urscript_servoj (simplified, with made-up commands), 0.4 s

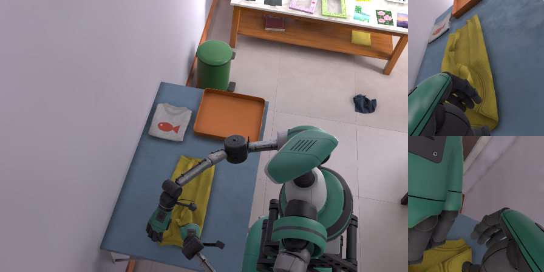R joints 96 -8 -73 51 82 -62 -21, 594 209 56, 1 0 -100, 26 97 0, 36, tips 15 21 124, 21 73 125, 4 72 126, -13 73 122, -28 75 109. L joints 83 78 -66 118 109 -62 -41, 465 211 56, 1 -1 -100, -27 96 -1, 36, tips 15 -21 125, 21 -72 125, 4 -72 126, -12 -73 122, -28 -75 109. Torso joints 124. Base. Camera 347 862 1705, 9 -57 -81, -98 -21 4
right: servoj([1.6745, -0.1439, -1.2692, 0.8863, 1.4263, -1.0851, -0.3717])
right: rq_move(159)
right: set_thumb([0.015, 0.021, 0.124])
right: set_index([0.021, 0.073, 0.125])
right: set_middle([0.004, 0.072, 0.126])
right: set_ring([-0.013, 0.073, 0.122])
right: set_little([-0.028, 0.075, 0.109])
left: servoj([1.4402, 1.3617, -1.1570, 2.0659, 1.8962, -1.0787, -0.7073])
left: rq_move(159)
left: set_thumb([0.015, -0.021, 0.125])
left: set_index([0.021, -0.072, 0.125])
left: set_middle([0.004, -0.072, 0.126])
left: set_ring([-0.012, -0.073, 0.122])
left: set_little([-0.028, -0.075, 0.109])
set_torso([0.124])
set_base([0.000, 0.000, 0.0000])

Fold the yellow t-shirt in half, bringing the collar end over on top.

right: servoj([1.7000, -0.1503, -1.3433, 0.8560, 1.4981, -1.0561, -0.3890])
right: set_middle([0.004, 0.072, 0.125])
right: set_little([-0.027, 0.074, 0.109])
left: servoj([1.4156, 1.3603, -1.1684, 2.0569, 1.9016, -1.0410, -0.7350])
left: set_middle([0.004, -0.073, 0.125])
set_base([0.000, 0.000, 0.0004])
